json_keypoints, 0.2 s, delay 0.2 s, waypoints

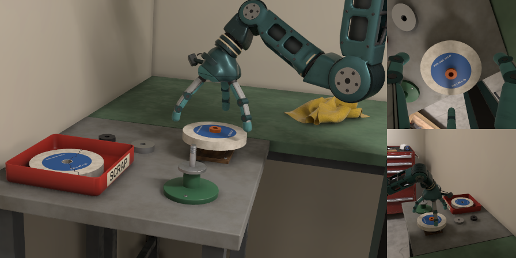R 337 -118 93, 0 0 -100, -96 -27 0, 148, tips 0 -95 147, 82 47 146, -81 47 146. Base. Camera 365 1029 434, 2 -95 -31, -100 -4 6
{"arm": {"points": [336.5, -118.4, 212.9, 417.8, -95.6, 93.3, 256.1, -140.3, 92.6], "thumb": [0.0, -94.7, 146.6], "index": [81.7, 47.2, 146.5], "middle": [-81.4, 47.0, 146.5]}, "base": [0.0, 0.0, 0.000]}

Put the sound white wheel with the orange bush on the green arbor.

{"arm": {"points": [338.3, -116.6, 191.4, 419.5, -93.9, 71.7, 257.8, -138.6, 71.2], "thumb": [0.0, -88.5, 149.7], "index": [77.2, 44.2, 149.0], "middle": [-77.4, 44.5, 149.0]}, "base": [-0.1, 0.0, 0.000]}
